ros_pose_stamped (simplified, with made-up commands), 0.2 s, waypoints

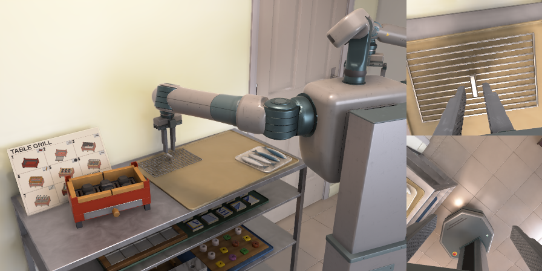R 394 -331 369, 0 0 -100, -64 -77 0, 128. L 739 431 75, 0 0 -100, 33 -95 0, 29. Base. Camera -904 812 873, 87 -29 -40, -32 -95 -1
right_pose: {position: {x: 0.3938, y: -0.3309, z: 0.3692}, orientation: {x: 0.940, y: -0.341, z: 0.000, w: 0.002}}
right_gripper: {position: 0.1280}
left_pose: {position: {x: 0.7392, y: 0.4305, z: 0.0751}, orientation: {x: 0.986, y: 0.165, z: -0.002, w: 0.000}}
left_gripper: {position: 0.0293}
base: {forward: 0.0000, left: 0.0000, turn_left: 0.000}

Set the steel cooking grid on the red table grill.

right_pose: {position: {x: 0.3938, y: -0.3310, z: 0.3691}, orientation: {x: 0.940, y: -0.341, z: 0.000, w: 0.002}}
left_pose: {position: {x: 0.7394, y: 0.4304, z: 0.0635}, orientation: {x: 0.986, y: 0.170, z: -0.002, w: 0.000}}
base: {forward: 0.0001, left: 0.0000, turn_left: 0.000}
